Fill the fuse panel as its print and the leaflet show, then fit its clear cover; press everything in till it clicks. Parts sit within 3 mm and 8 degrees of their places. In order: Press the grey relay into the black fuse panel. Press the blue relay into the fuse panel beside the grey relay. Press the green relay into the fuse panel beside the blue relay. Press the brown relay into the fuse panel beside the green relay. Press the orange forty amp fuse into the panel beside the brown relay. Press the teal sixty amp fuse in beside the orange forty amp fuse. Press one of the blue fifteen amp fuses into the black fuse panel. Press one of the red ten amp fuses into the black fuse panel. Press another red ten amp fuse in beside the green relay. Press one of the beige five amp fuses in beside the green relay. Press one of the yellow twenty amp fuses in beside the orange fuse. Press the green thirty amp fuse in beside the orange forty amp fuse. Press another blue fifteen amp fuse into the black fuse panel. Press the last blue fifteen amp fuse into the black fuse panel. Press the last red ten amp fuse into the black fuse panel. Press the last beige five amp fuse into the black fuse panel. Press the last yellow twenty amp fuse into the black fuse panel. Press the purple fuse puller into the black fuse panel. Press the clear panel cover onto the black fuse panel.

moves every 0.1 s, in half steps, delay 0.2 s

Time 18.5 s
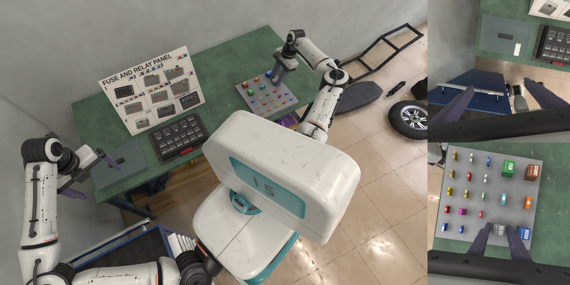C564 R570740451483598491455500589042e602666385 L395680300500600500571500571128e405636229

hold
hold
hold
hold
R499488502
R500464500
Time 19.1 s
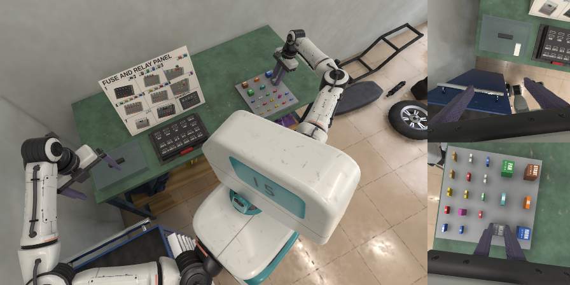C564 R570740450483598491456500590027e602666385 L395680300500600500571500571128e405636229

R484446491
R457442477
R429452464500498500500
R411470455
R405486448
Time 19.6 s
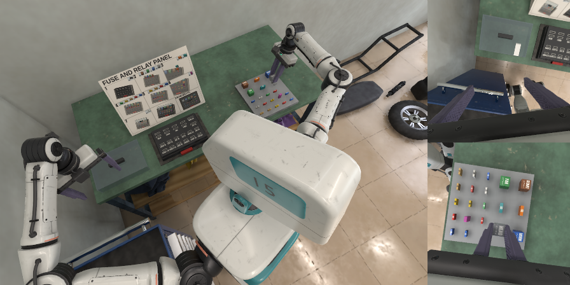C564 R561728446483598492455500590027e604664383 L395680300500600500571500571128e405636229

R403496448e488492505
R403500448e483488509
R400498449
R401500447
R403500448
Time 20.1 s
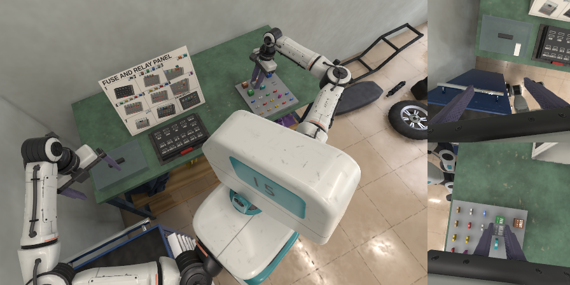C564 R535726433483598492455500589027e600662386 L395680300500600500571500571128e405636229

R402500450
R403500448
R403500448e446484519
R402498450
R402498450
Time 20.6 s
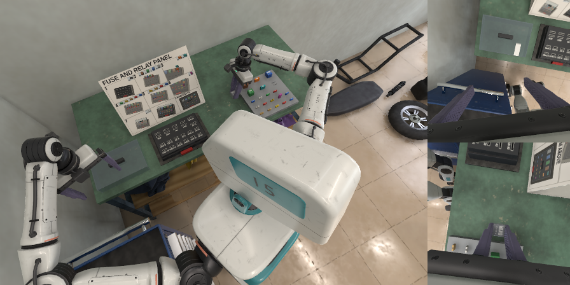C564 R508726419483598491455500589027e587659391 L395680300500600500571500571128e405636229

R401500447
R400500449
R402500450
R405500448e416484502
R402498450
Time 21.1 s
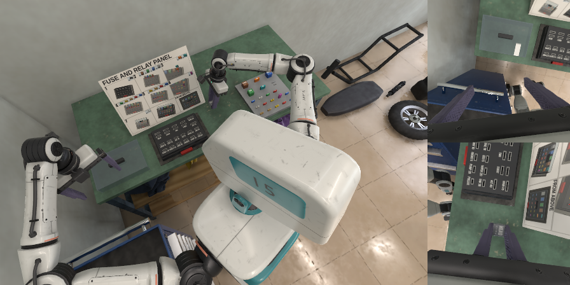C564 R481726405483598491455500589027e566657395 L395680300500600500571500571128e405636229

R402498450
R403500448
R402500450
R402500450
R401500447
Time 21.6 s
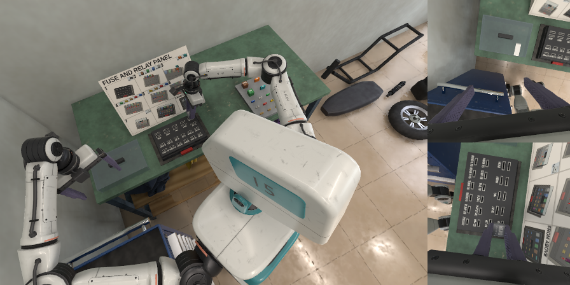C564 R452726390483598491455501589027e541655392 L395680300500600500571500571128e405636229

R401500447
R404500450
R409500454
R422504460
R440510470
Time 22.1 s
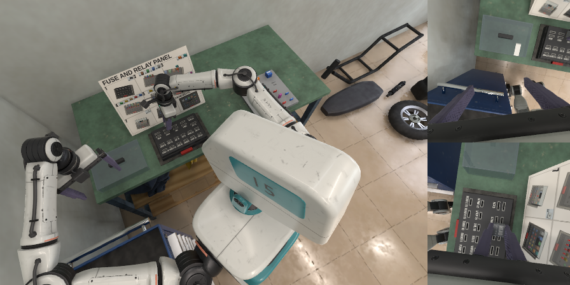C564 R426726376483598491455501589027e515657380 L395680300500600500571500571128e405636229

R463512483
R485506493
hold
hold
hold
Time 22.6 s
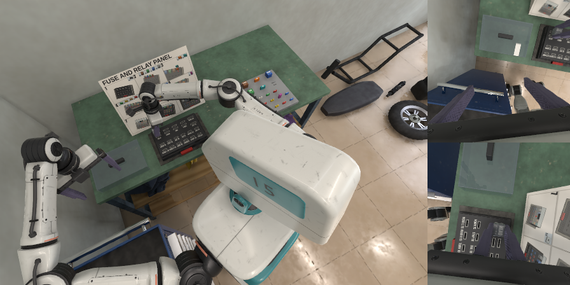C564 R419728373482598491455500589027e506659372 L395680300500600500571500571128e405636229

R499508502
R499516502
R500524500
R500526500
R499528502
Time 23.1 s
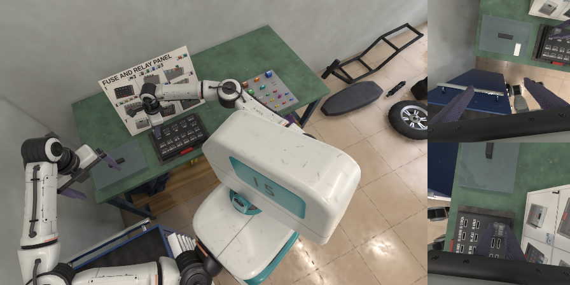C564 R419731373482598491455500589027e506661373 L395680300500600500571500571128e405636229

R499532502
R498530501
R499524502
R500508500
R499496502
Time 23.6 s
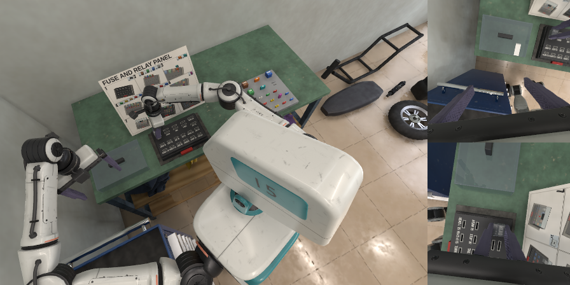C564 R419733373482598491455500589027e506662372 L395680299500600500571500571128e405636229

R499494502
hold
hold
hold
R500494500501500502515
R500494500501500502514
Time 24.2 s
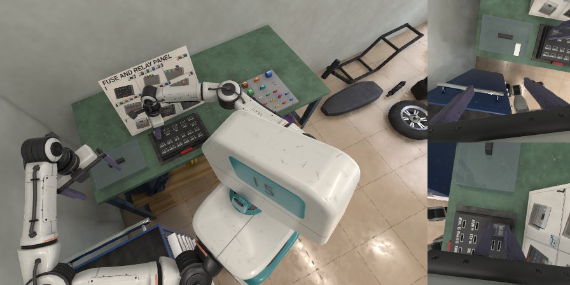C564 R419733373483598491455501589027e506662372 L395680300500600500571500571128e405636229

hold
R502498501
R502498501
R502474501
R508448502
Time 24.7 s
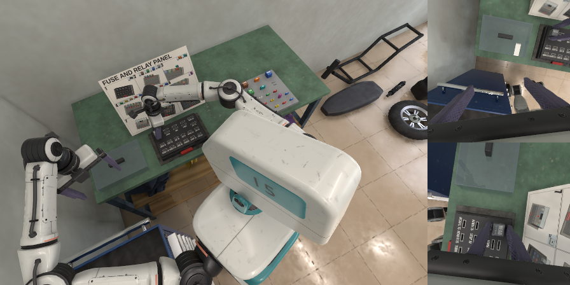C564 R419732373482598491455499589041e507661373 L395680300500600500571500571128e405636229

R539452524501500498500
R574472547501500496500e562468550
R590490561501500496500
R595498560501500496500
R595502560502500494500
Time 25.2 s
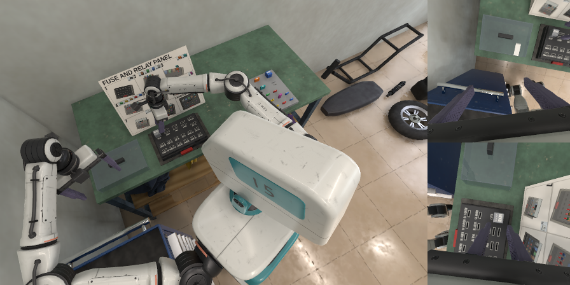C564 R432723381483598493455499589041e519654382 L395680300500600500571500571128e405636229

R595500560
R595500560499500496500
R594500562500500494500
R594502562502500494500
R593502559501500496500
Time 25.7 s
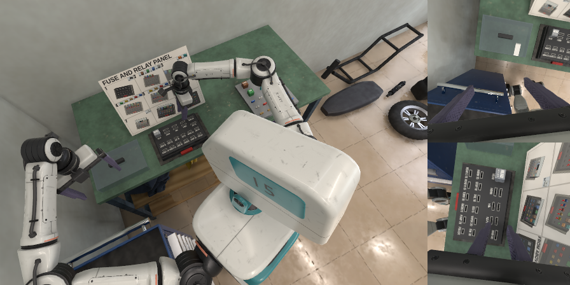C564 R456723396486599494455499589041e542653392 L395680300500600500571500571128e405636229

R593500559501500496500
R593500559502500494500e567496506
R593500559502500494500
R593500559501500496500
R595502560501500496500
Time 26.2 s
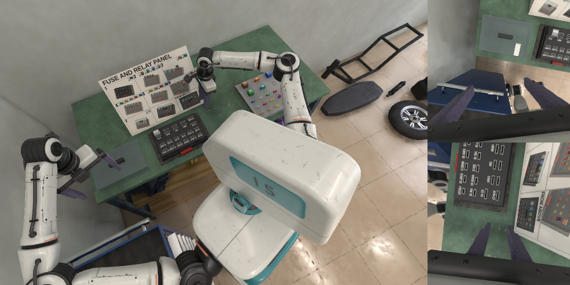C564 R481723412489599495455499589041e563654395 L395680300500600500571500571128e405636229

R594500562502500494500
R594500562502500494500
R593500559501500496500 L500500500
R593500559503500497500
R592500561504500495500
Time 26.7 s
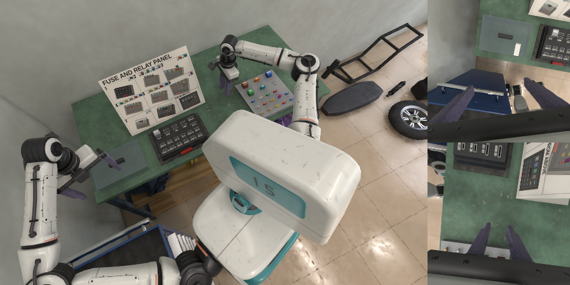C564 R507723428493600496455500589041e579657393 L395680300500600500571500571128e405636229

R592500561e530500492
R592500561502500494500e523498492
R595500560e521502494
R593502559503502497500
R593504559504502495500
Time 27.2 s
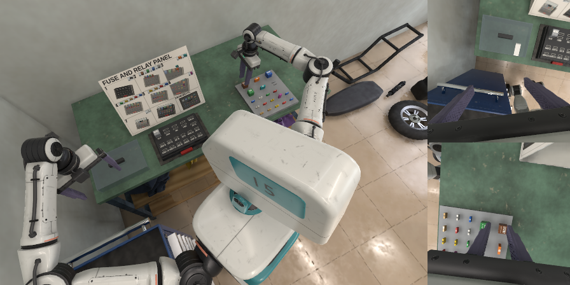C564 R535723446496600498455500589041e587658391 L395680300500600500571500571128e405635229

R591508559
R585520557502500494500
R577532550
R554540537503500497500
R533540522
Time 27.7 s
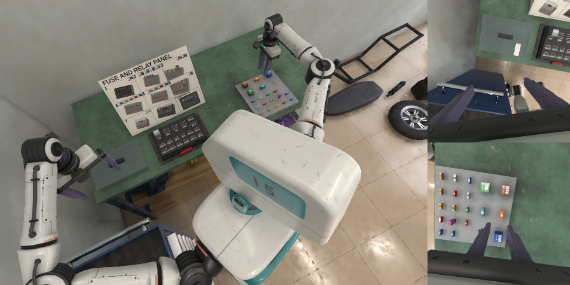C564 R557726460499600499456501590041e586660392 L395680300500600500571500571128e405635229

R514524510
hold
hold
hold
R500526500
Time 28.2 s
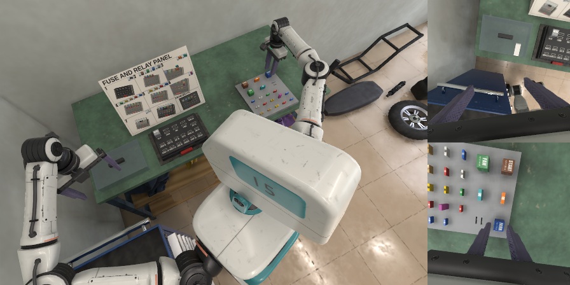C564 R564732464500600500456500590041e585662392 L395680300500600500571500571128e405635229

R500548500
R500540500
R499520502
hold
hold
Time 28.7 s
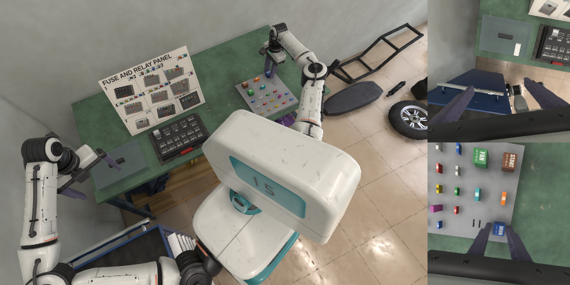C564 R564740464500600500456500590041e585665392 L395680300500600500571500571128e405635229

R500500500500498500460
R500500500
hold
hold
hold
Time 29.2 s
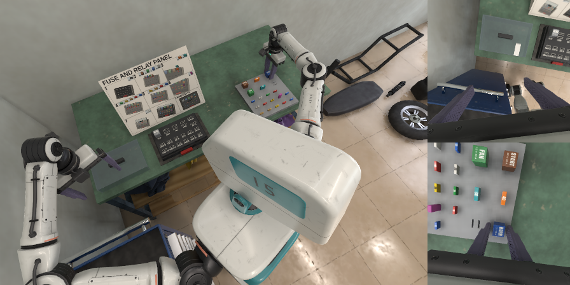C564 R564740464500600500455500589027e585665392 L395680300500600500571500571128e405635229

hold
R500496500
R500476500
R495454496
R472442481
R446444465
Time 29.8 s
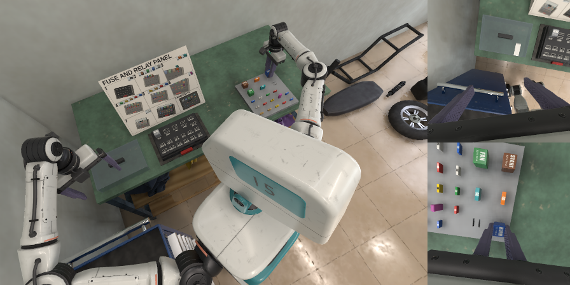C564 R563735464500600500455500589027e585663392 L395680300500600500571500571128e405635229

R425460450e515476492
R413480441e507484496
R406492438
R406498438
R406502438
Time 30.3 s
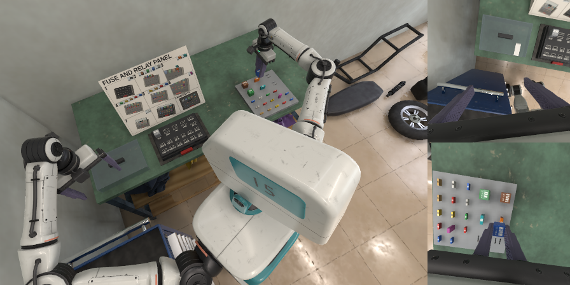C564 R543726451501600501455499589027e588659391 L395680300500600500571500571128e405636229

R406502438
R406500438
R406500438e460488509
R406500438e453488509
R406498438e445486509
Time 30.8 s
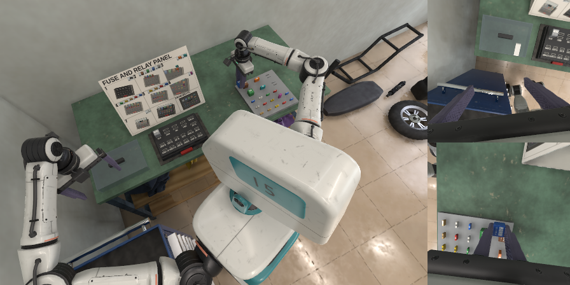C564 R515726433501600501455500589027e580657393 L395680300500600500571500571128e405636229

R406500438
R406500438
R408500439
R408500439
R408500439
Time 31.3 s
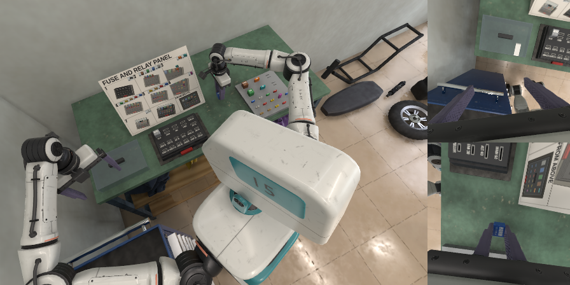C564 R489726416500600500455500589027e563654395 L395680300500600500571500571128e405636229

R406500438
R405498440e419492484
R406500438e413492478
R405500440
R408500439
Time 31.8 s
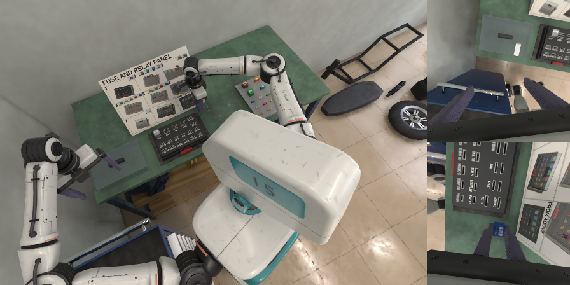C564 R466726401501600500455500589027e540653392 L395680300500600500571500571128e405636229

R408500439
R408500439
R411500442
R417502448
R435508458
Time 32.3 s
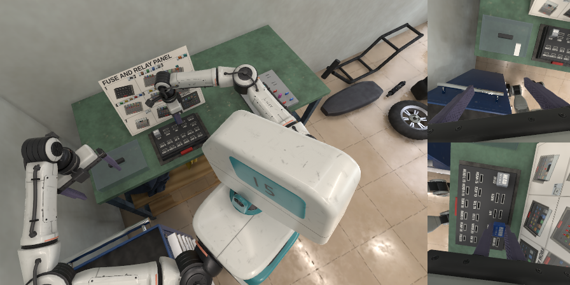C564 R441726385501600500455501589027e515655380 L395680300500600500571500571128e405636229

R453512469
R475508486
hold
R499500502
hold
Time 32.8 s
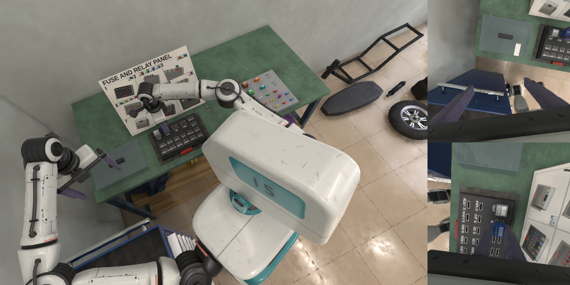C564 R430728378500600500455500589027e505657371 L395680300500600500571500571128e405636229

R500502500
R500508500
R500516500
R500522500
R500526500
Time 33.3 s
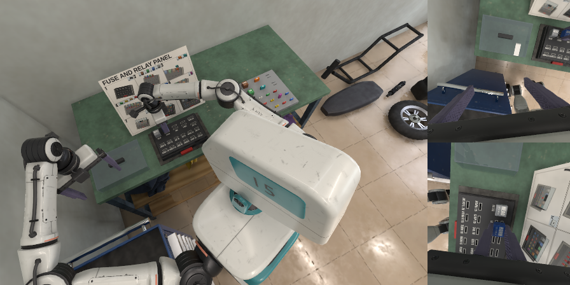C564 R430731378500600500455500589027e505658371 L395680300500600500571500571128e405636229

R499528502
R499532502
R499530502
R500524500
R499508502
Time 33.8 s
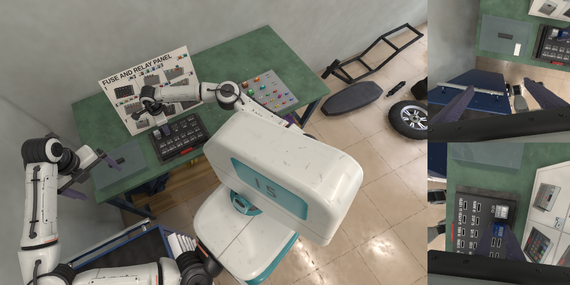C564 R430733378500600500455500589027e504660371 L395680299500600500571500571128e405636229

R499498502
R499496502
hold
R499494502
hold
R500494500500500500514
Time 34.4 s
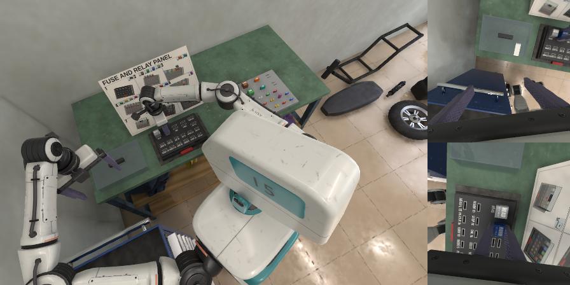C564 R430733378500600500455500589027e504660371 L395680300500600500571500571128e405636229

hold
hold
hold
hold
R500504500500500500500
R500498500
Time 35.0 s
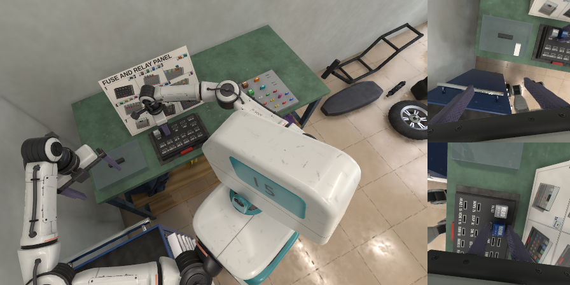C564 R430732378500600500455500589041e505660371 L395680300500600500571500571128e405636229

R502472501
R508448502
R540454520
R575474541
R595490553e592478569
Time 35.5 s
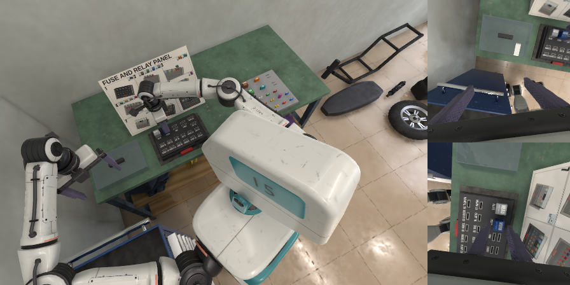C564 R435724381500600500455499589041e508655374 L395680299500600500571500571128e405636229

R599498553e597482560
R600500551
R600500551
R599500553
R597502552
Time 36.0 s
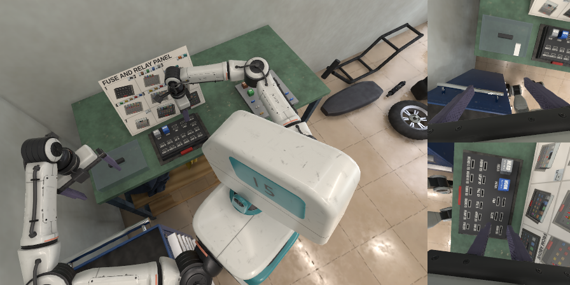C564 R459723394499600500455499589041e535651390 L395680300500600500571500571128e405636229

R597500552
R597500552
R598500550
R598502550e583502502
R597500552
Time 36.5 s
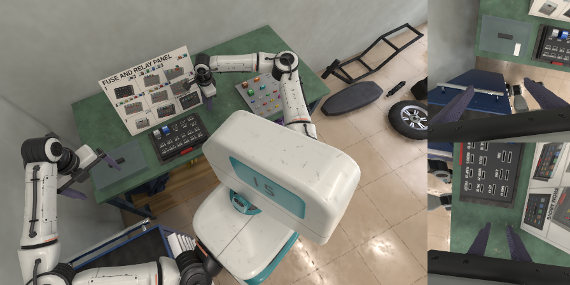C564 R486723408499600500455499589041e561653395 L395680300500600500571500571128e405636229

R595500552
R597502552
R597500552
R595502552
R593508551
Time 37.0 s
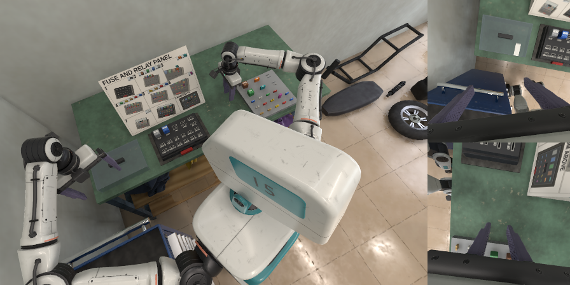C564 R513723421499600500455500589041e583656392 L395680300500600500571500571128e405636229

R591518546
R581530543
R557538532
R536538519
R516524509
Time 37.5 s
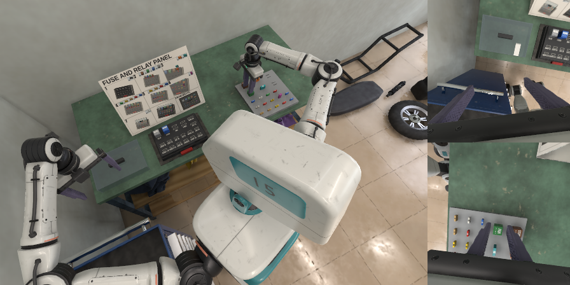C564 R536730433499600500455500589041e595661388 L395680300500600500571500571128e405636229

hold
hold
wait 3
R498500499
hold
R498500499
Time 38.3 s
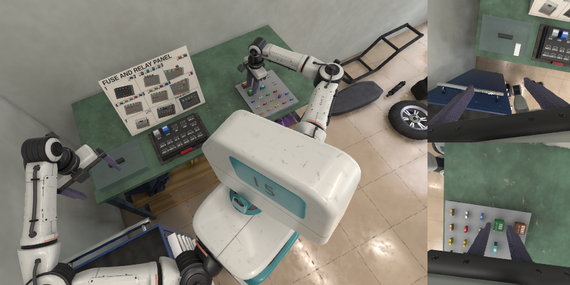C564 R537732434500600500455500589041e596662388 L395680300500600500571500571128e405636229

hold
hold
R500526500
R502548501e498504501
R502540501e495500503
R500518500
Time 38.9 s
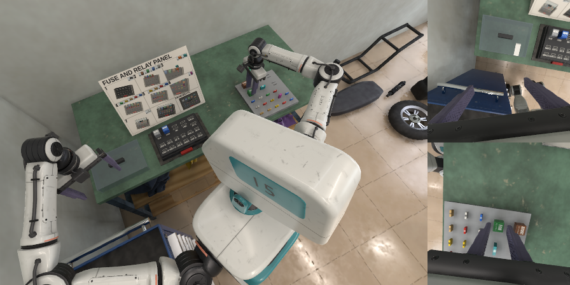C564 R537736434500600500455500589041e596662388 L395680300500600500571500571128e405635229

R500506500
hold
hold
R500500500500500500460
hold
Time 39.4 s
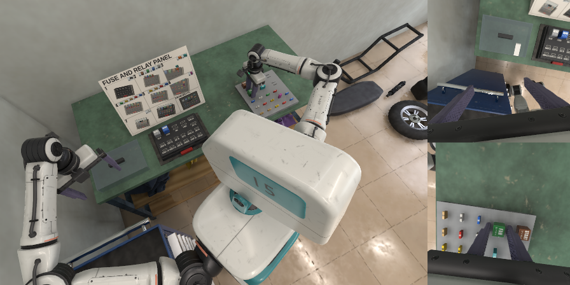C564 R537740434500600500455500589041e595662388 L395680300500600500571500571128e405635229

hold
hold
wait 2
R500496500
R500476500
R495454496
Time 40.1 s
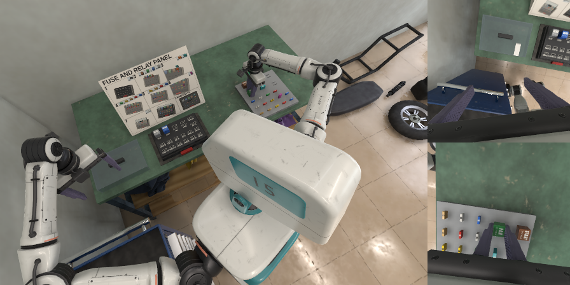C564 R537740434500600500455500589027e595662388 L395680300500600500571500571128e405635229

R472442483
R442444470
R418460459
R409480450
R403494446e440482518
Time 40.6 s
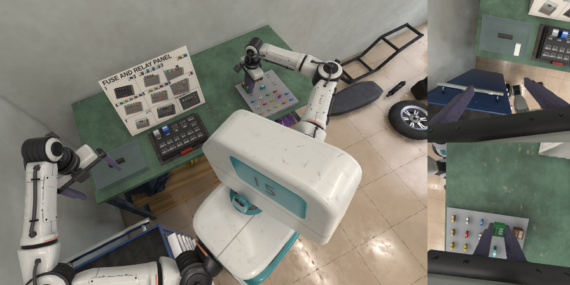C564 R526727429500600500455500589027e590659390 L395680300500600500571500571128e405635229

R403498448e435482516
R403498448e429484514
R401500447e424484511
R401500447e420490507
R403500448e415496504
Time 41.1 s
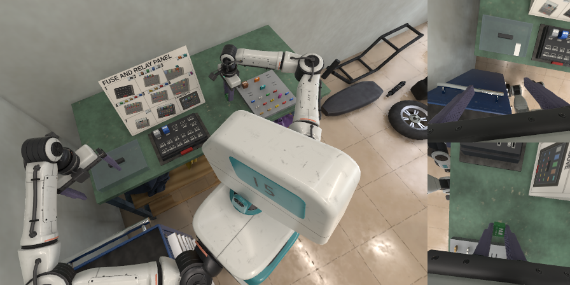C564 R499726414500600500455500589027e571654394 L395680300500600500571500571128e405636229

R403500448e415492497
R403500448
R401500447
R401500447
R402500450
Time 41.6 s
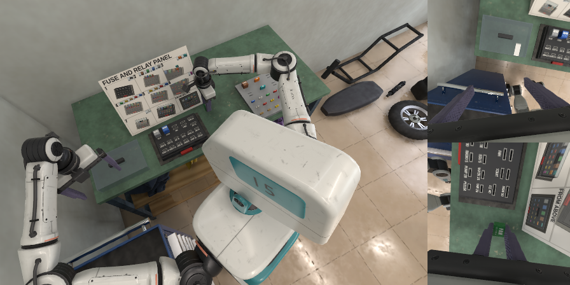C564 R472726400501600500455501589027e546653393 L395680300500600500571500571128e405636229

R405500448
R407500449
R413502455
R431508465
R451512475
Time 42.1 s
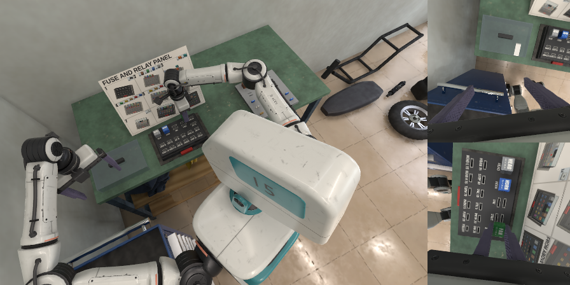C564 R447726387501600499455501589027e521654384 L395680300500600500571500571128e405636229

R475508486
hold
R499500502
hold
hold
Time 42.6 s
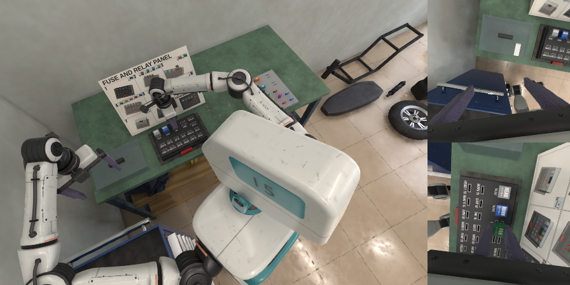C564 R440728383500600500455500589027e515656380 L395680300500600500571500571128e405636229

R500508500
R500516500
R500524500
R500526500
R499528502
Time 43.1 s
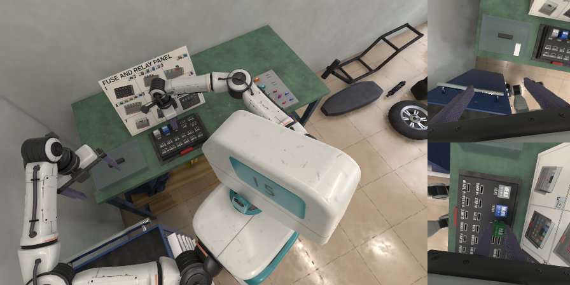C564 R440731383500600500455500589027e515657380 L395680300500600500571500571128e405636229

R499534502
R499530502
hold
R499508502
R499498502
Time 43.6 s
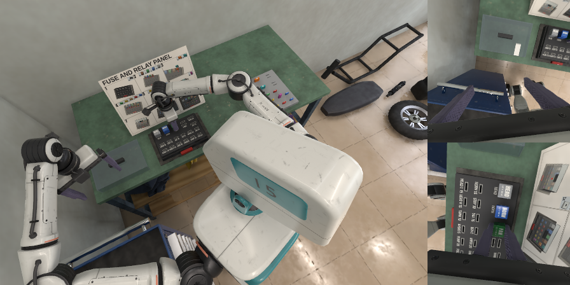C564 R440733383500600500455500589027e514659380 L395680299500600500571500571128e405636229

R499494502
hold
hold
hold
R499494502502502501514
hold
